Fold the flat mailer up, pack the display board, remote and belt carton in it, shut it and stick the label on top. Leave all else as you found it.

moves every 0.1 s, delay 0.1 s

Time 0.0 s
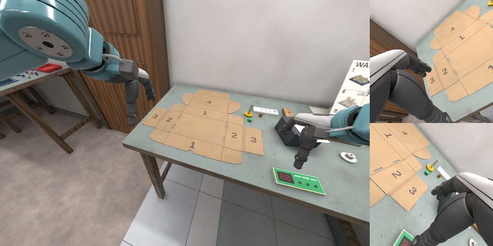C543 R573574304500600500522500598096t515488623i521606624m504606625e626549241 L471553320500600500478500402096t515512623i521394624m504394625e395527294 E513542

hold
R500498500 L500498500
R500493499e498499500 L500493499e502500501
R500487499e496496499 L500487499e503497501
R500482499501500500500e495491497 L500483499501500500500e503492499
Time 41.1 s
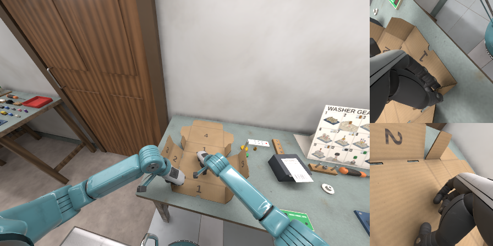C543 R521660336500600502478498598026t516518606i516575608m506544574e570607253 L486646309478595524404475512002t515463625i521446626m504445626e411604273 E513542

L500500501499500501500t503473488i499517491m501509495
L501496504496499502500t503475489
L502492507493498503500i498518492m500510496
L502490511489497503500m500510495
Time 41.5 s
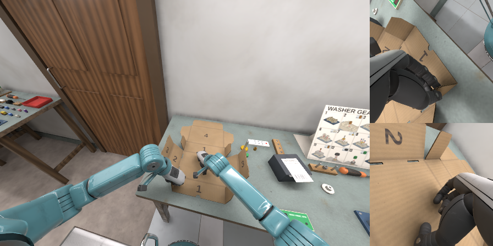C543 R521660336500600501478498598026t516518606i516575608m506544574e570607253 L486645309477595522404474512000t515459623i522446625m505445625e412604274 E513542

L503489514486496503500
L504489517485495503500
L505490519485495503500
Rt501500502 L506489523484495502500
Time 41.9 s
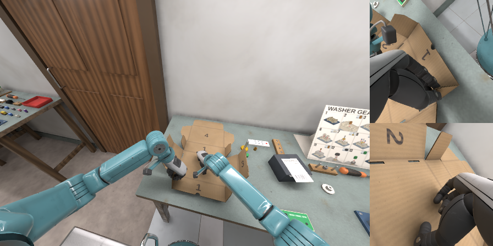C543 R521660336500600501478498598026t517519606i516577608m506544574e570607253 L487642313473596502405473512000t514459624i521447625m504444626e419603282 E513542

Rt500499502i500501502 L507491526485495502500t505476489i499516492m501512494
Rt500499501i500501501 L507496528490497501500
Rt499502500i500496499m500500499 L508501528496498501500
Rt499505499i501492498m500500497 L508505528500499500500
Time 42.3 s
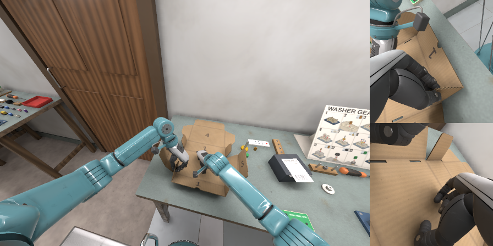C543 R521660336500600502479498598025t518521606i516579608m506544574e570607253 L489640322471593480405473513000t514460624i520448624m504444626e429598291 E513542

Rt499506499i501490498 L507508527
Rt500503500m500500497 L505511524t506475488i500513494
R502505499t500499501i500498500m500500497 L504514520
R499486500497500500500t500496501i500501501m500500497 L502512512i499511495
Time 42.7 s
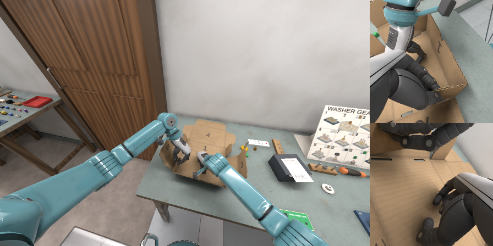C543 R521661336500600501479499598015t516527604i517570605m506544571e569607253 L492643333471593478404473512000t514461624i522451623m504445626e438594297 E513542

R496466500494499499500t500495502i500502502m500500497
R497463497490499498500t500495501i499504502m500500505e502486519
R501475492484499496500t500495501i499505501 L499504500
R504484492481499496500m500500505
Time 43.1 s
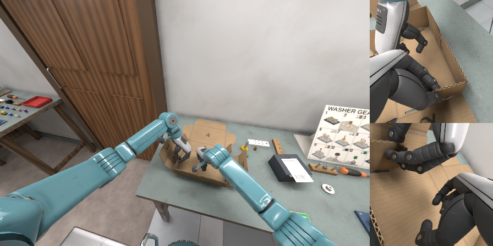C543 R520650334503599489478511597022t516522606i517573608m506544571e570602260 L492645335471593479404473512000t514461624i520451623m504445626e439593297 E513542

R505486493481499496500
R505487493481499495500 Lt507473487i499509495
R504487494481500495500
R503488495481500496500e490476524
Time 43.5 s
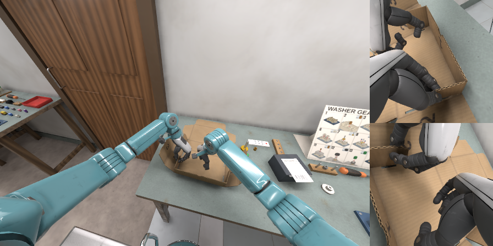C543 R522644330509593465478536591026t517519607i516576608m506544574e567597266 L492645335471593479404473512000t514461624i520451623m504445626e438593297 E513542

R503489495482499496500e494473524
R503493498489500497500e496481515
R501497500496500499500
hold
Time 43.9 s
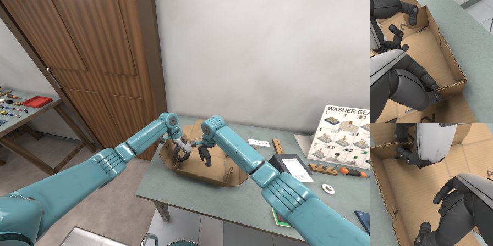C543 R524639327514582444481557580026t517519607i516576608m506544574e563587275 L492645335471593479404473512000t514461624i519450623m504445626e438593297 E513542

Li501509496m501512493
hold
hold
R501502500
R501502501
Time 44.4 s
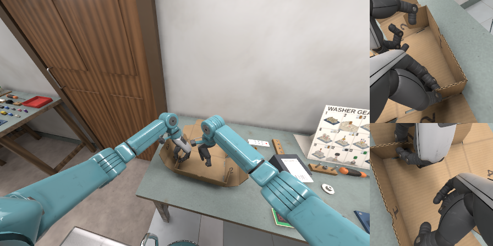C543 R524639327514582444480557579026t517519607i516576608m506544574e563587275 L492645335471593479404473512000t514461624i520450623m504445625e438593297 E513542

hold
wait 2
Rt500499501i500502501m500500501
Rt500490509i500512504m499504512 Li500508497m500513493
Rt501474514i501534506m498527535
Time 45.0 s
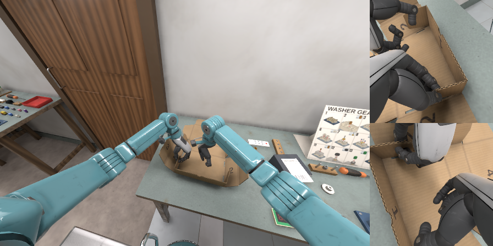C543 R524639327514582444480557579028t517518608i516577609m506544575e563587275 L492645335471593479404473512000t514461624i521450623m504445625e438593297 E513542

Rt500459506i503544500m498564537
Rt497459493i505538494m499577519
Rt496471486m500554499
Rt499486489m500524494
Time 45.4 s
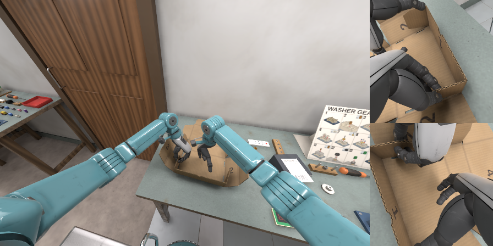C543 R524639327514582444480557579096t515472614i520626609m504614615e563587275 L492645335471593479404473512000t514462624i522451623m502445625e438593297 E513542

Rm500510495
Rm500506497
R499509501501502500500t500502502i500498501m500501500e502501499
R498524504503506501500t500505504i500496502m500498502e503502499
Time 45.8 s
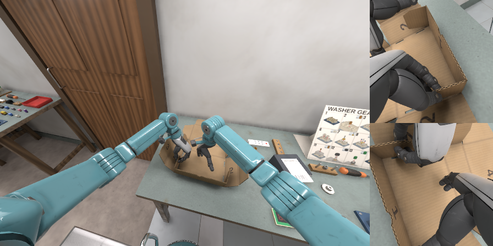C543 R524640327514582444481557580096t515464606i521629608m504629608e563587275 L492645335471593479404473512000t514462624i522451623m502445625e438593297 E513542

R499530504504506501500t500501501i500499501m500501500e504502499
R500526502503503501500t500504503i500497503m500499501e502502498
R499517500502501501500t500499499i501501500m500500501e500502498 L500505502501500501500
R500512498m501503500 L500506505501501501500t508472487i498506497m502513492
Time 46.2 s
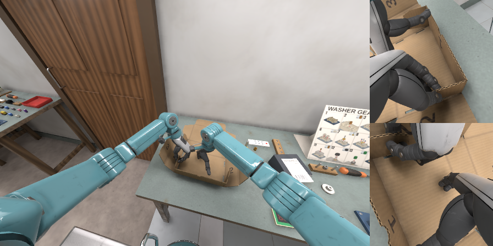C543 R523649329510585448485553584096t515467609i521627610m504626610e564588275 L492645335471593479404473512000t514462624i522451623m502445625e438593297 E513542

Ri501503498 L501508507500502501500
Rm501506499 L501509509500503500500
Ri501505497m502508499 L501508509501503500500
L500508509501503500500
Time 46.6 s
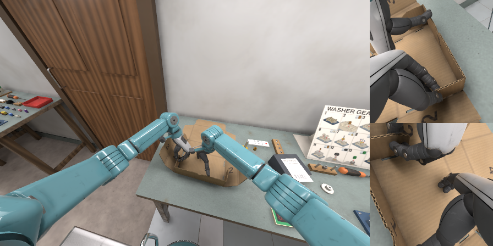C543 R523650330508587452485549586096t515466608i520624611m503623611e566589274 L492647338470593479405473516000t515462624i520450623m501446625e442591300 E513542

Ri502505497m502510498 L501506507
Ri501502499m502511498 L501504505
Ri500499501m502512497 Lt503471486m503511494
Rm502513497
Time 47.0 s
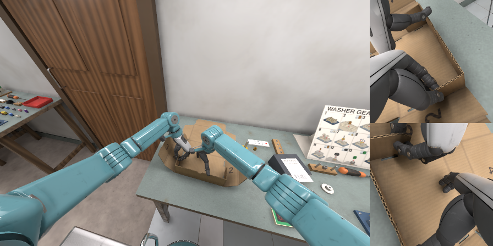C543 R523650330509587452485549586096t515466608i522630608m504623611e566589275 L492647339470593480405474519000t517462624i520450623m502447624e443590301 E513542

Ri499498501m502514496
R502511496497499500500m503515496
R502514495502499501500m503516495
R502516494505499502500 L501504503t501472487
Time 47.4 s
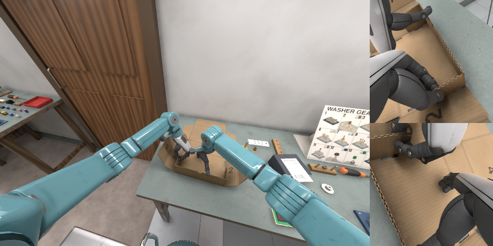C543 R523650330508589455485546588096t515466608i521627609m504623612e568591273 L492648339470593480405473518000t518462624i520450624m502446624e443590301 E513542

R502517494506499502500m502517494
R502516495503499501500m502517493 L500506503501500501500t500485494i500504498m502506497
R502515495499500500500t500503502m500505497 Lt501500500i500500501m500500501
R502514495500500500500t501503503m499492503 Lt500501500i500499500m499499500
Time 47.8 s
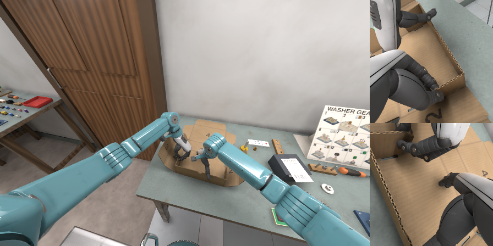C543 R523652329507593463484537591096t515463606i521627609m506640606e572593270 L492648339470593481405473519000t518462624i520449624m503447624e444590300 E513542

Rt501502501m498488505 Lt500501500i500499500m499498500
Rt500504503i500498501m499487506 Lt499501499i500498499m499497499
Rt500505504i500497502m499490505 Lt499502500i500497500m500497500
Rt500506505i500497502 Lt498507500i500490501m500492501
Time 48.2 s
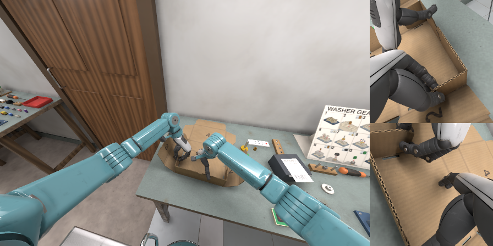C543 R523652328506593463483538591096t516462605i521627609m504634607e572594269 L492649340469593481406473518004t518465624i520448624m502445624e444590300 E513542

Rt500507506m500494504 Li501490501m501492501
Ri500498501m500494503 Li501492501m502494501
Rt499508506i500498501 Lt499501500
R503514497 L501489502503500499500t499504500i500494500m501495500
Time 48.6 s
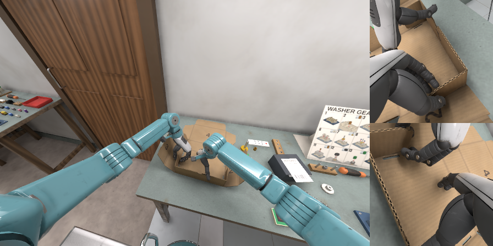C543 R523652328506593463483537591096t516463605i521624611m504630609e572594269 L492649340469593481406472518019t516471624i521437625m503436625e444590300 E513542

Rt499505504i500501499 L501467502509501498500t499506500i500493500m501493500
L502457508513502497500
L504463520515503496500
L507474533516503494500
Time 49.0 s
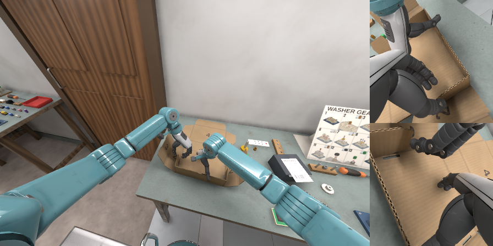C543 R523652328507593463484538591096t516463606i521624611m504629609e572594269 L493636342472596496405473516032t515476624i521430625m504429625e437590301 E513542

L508485542517503493500
L508491547517502493500
L509494548517502493500
L507502547515503494500
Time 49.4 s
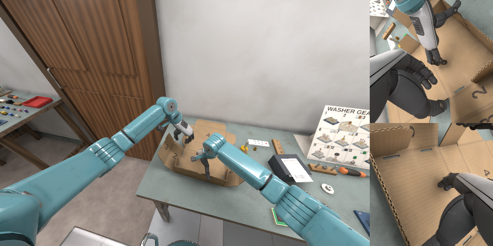C543 R523652328507593463484538591096t516463606i521624611m504629609e572594269 L496629361482596521403479514033t515477624i521429625m504429625e439585304 E513542

L503516546512502497500
L500520536509501499500
L500512518
hold
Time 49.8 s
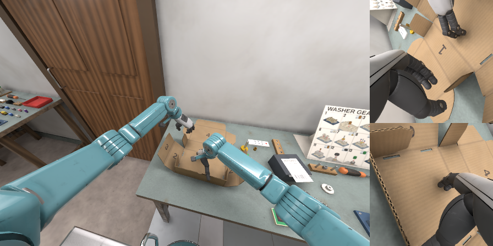C543 R523652328507593463483538591096t516463606i521624611m504628609e572594269 L497633377486593535403481513033t515477624i521429625m504429625e445582306 E513542

hold
hold
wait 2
L501503501
hold
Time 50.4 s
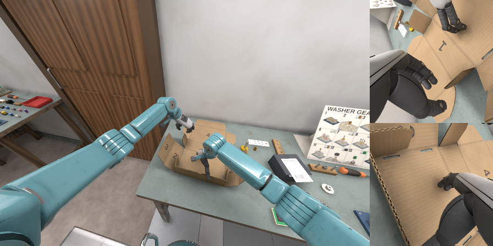C543 R523652328507593463484538591096t516463606i521624611m504629609e572594269 L497633378487592537403481513033t515477624i521429625m504429625e445582306 E513542

hold
hold
L503513501t500497500i500503500m500504500
L505525501500501500500t501493499m500502500
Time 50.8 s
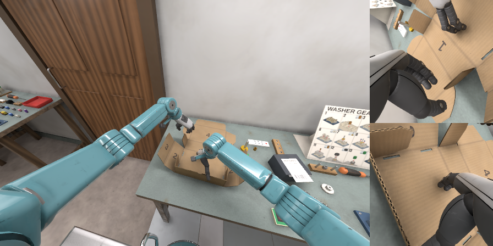C543 R523652328507593463484538591096t516463606i521624611m504629609e572594269 L498634378487592537403481513033t515477624i521429625m504429625e446582306 E513542

L507531501t500498500i500500501
L507528501500501501500t500497500i500504500m500504500
L508518500500500504500m500509500
L509506499501500506500t500497500i500506500m500504500
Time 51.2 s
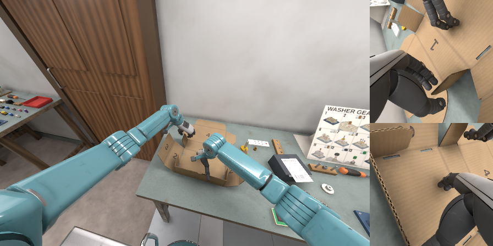C543 R523652328507593463484538591096t516463606i521624611m504629609e572594269 L500646377486592536403480514024t515473624i521433625m504433625e453581306 E513542

L506501500501500505500t500497500i500504500m500505500
Lt500497500i500504500
Lt500497500i500503500
Lt499497500i500505500m500504500
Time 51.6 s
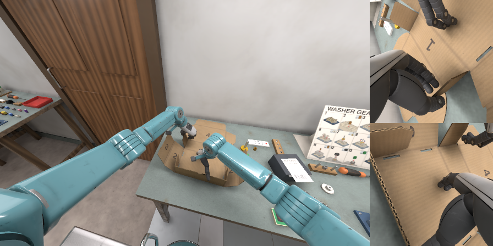C543 R523652328507593463484538591096t516463606i521624611m504628609e572594269 L502646377481591538404474514015t516469624i521439625m504440625e455581306 E513542

Lt499497500i500505500m500505500
Lt500496500i500505500m500505500
Lt500496500i500505500m500505500
Lt500496500i500505500m500505500
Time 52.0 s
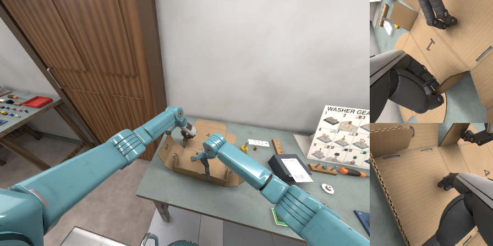C543 R523652328507593463484538591096t516463606i521624611m504629609e572594269 L502646377481591538404474514006t515465624i521444626m504445625e455581306 E513542

Lt500499500m500501500
Lt501488496i500508497m500503498
Lt503478491i499514493m500507496
L500501501t503474488i499517491m500509495
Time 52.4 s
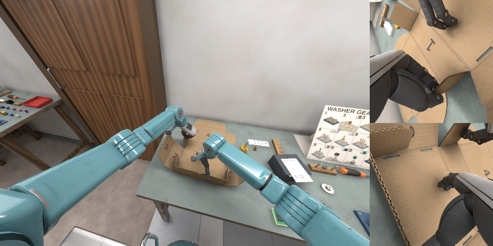C543 R523652328506593463483538591096t516463606i521624611m504629609e572594269 L502646377481591538404474514001t515463624i521447626m504446625e455581306 E513542

L499497498503501501500
L498493496508502501500i501518492m501511495
L497491492511503500500
L496491489512503499500i503518492
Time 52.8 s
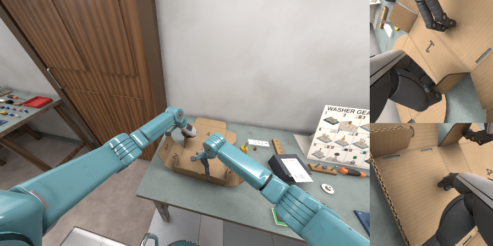C543 R523652328506593463483537591096t516463606i521624611m504628609e572594269 L502644375482588544405473515000t515461623i517447625m504447625e447587302 E513542

L495491486510502499500
L494492482507501500500
L493494477
L493497474
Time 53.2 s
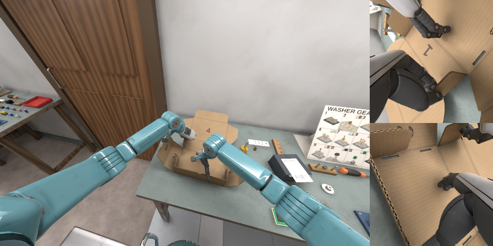C543 R522652328506593463483537591096t516463606i521624611m505628609e572594269 L500641368485582556405473514000t516461623i519448625m505448625e435594296 E513542

L492503474
L491507474499500501500t501476489m500508495
L491512474
L492516476
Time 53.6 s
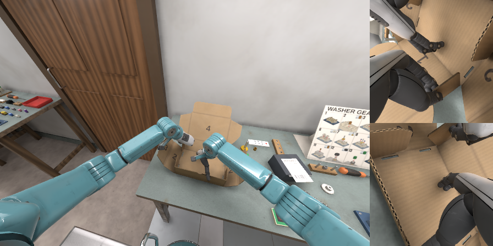C543 R522652328506593463483538591096t516463606i521624611m505627609e572594269 L498640359485581557405473514000t516462623i519449625m504449624e429597292 E513542

L493519481t501475489i500516492m501506498
R504513498502501500500 L494519485
R505508500507505500500 L495515492
R507503502512509501500
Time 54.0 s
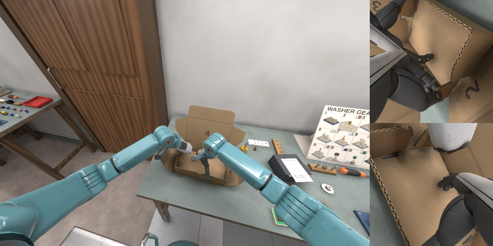C543 R523652328506593464484537592096t516463606i521624611m505627610e573594269 L496646351485581557405473514000t515462624i521450624m505449623e424601287 E513542

R507499503516511501500m500500501
R507496503516512501500
R507496503515513500500t499502502i500504498m500503499
R508497502514513499500t500503502 Lt502473488i499514493
